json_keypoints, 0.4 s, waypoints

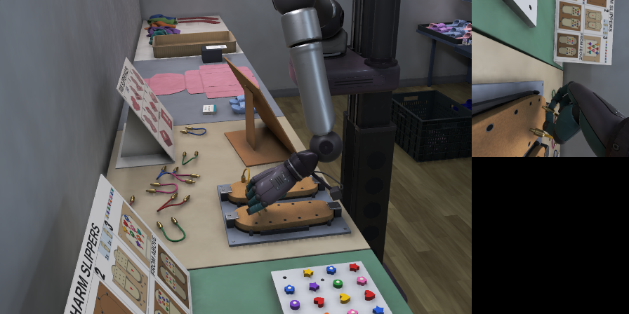R 341 399 58, 43 -52 -74, 77 64 0, 1, tips 18 35 106, 19 56 108, 7 45 62, -10 44 55, -22 42 50. Base. Camera 495 1451 689, -10 -90 -42, -99 13 -4
{"arm": {"points": [289.8, 461.0, 147.1, 333.3, 392.3, 58.3, 349.1, 405.5, 58.2], "thumb": [18.0, 34.9, 106.3], "index": [18.6, 55.7, 107.6], "middle": [6.7, 45.4, 62.3], "ring": [-10.0, 43.7, 55.3], "little": [-22.2, 42.5, 50.5]}, "base": [0.0, 0.0, 0.000]}

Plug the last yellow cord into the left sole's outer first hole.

{"arm": {"points": [298.1, 457.1, 144.1, 341.9, 388.9, 55.1, 357.2, 401.7, 55.0], "thumb": [19.0, 43.4, 102.4], "index": [19.6, 48.2, 103.1], "middle": [6.7, 44.7, 63.0], "ring": [-10.2, 43.5, 55.4], "little": [-21.8, 42.5, 50.6]}, "base": [-0.4, 0.3, 0.000]}
